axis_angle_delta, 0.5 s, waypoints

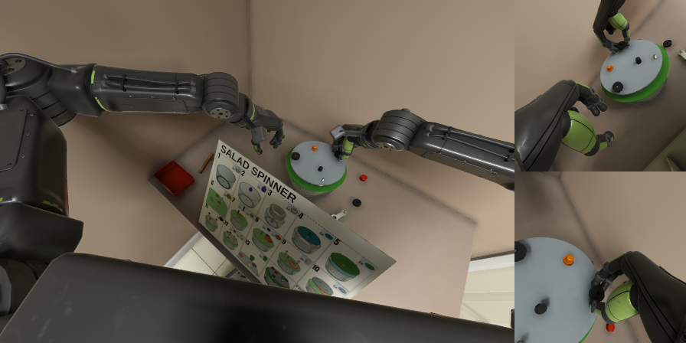R 506 -188 142, -1 1 -100, 99 12 -1, 18, tips 14 29 124, 25 62 126, 7 62 125, -10 42 56, -22 42 51. L 452 36 196, 1 0 -100, -67 74 -1, 34, tips 15 -23 124, 23 -71 125, 6 -71 125, -10 -40 66, -21 -39 60. Base. Head 9 56. Camera 94 9 603, 55 8 -83, 15 -99 0

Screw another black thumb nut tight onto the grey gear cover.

right position: 0.1 -0.1 0.0; rotation: 0.00 0.01 -1.00 53.7; gripper: 0.4; thumb: 0.4 2.0 -0.6; index: -0.2 -1.1 -0.4; middle: 0.0 -0.8 -0.4; ring: 0.0 0.1 -0.1; little: 0.1 -0.1 0.1
left position: 0.0 0.1 0.0; rotation: -0.10 0.15 0.98 0.5; gripper: 3.5; thumb: 0.1 0.0 0.0; middle: 0.0 0.0 0.0; little: 0.0 0.0 0.0
base: 0.0 0.0 0.0
